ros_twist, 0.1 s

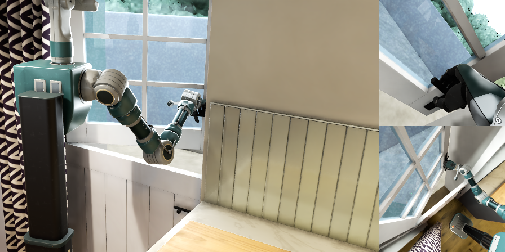R 668 -376 1163, 44 -18 -88, 90 12 42, 32, tips 15 24 125, 21 70 125, 4 71 125, -12 71 122, -28 74 109. Camera -1173 -660 1689, 94 17 -29, 19 -98 4

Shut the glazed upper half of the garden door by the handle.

twist: {linear: {x: 0.016, y: 0.001, z: -0.020}, angular: {x: 0.00, y: 0.00, z: 0.00}}
gripper: {position: 0.023}
thumb: {thumb_x: 0.000, thumb_y: 0.018, thumb_z: 0.000}
index: {index_x: 0.000, index_y: -0.017, index_z: 0.000}
middle: {middle_x: 0.000, middle_y: -0.017, middle_z: 0.000}
ring: {ring_x: 0.000, ring_y: -0.017, ring_z: 0.000}
little: {little_x: 0.000, little_y: -0.024, little_z: 0.000}
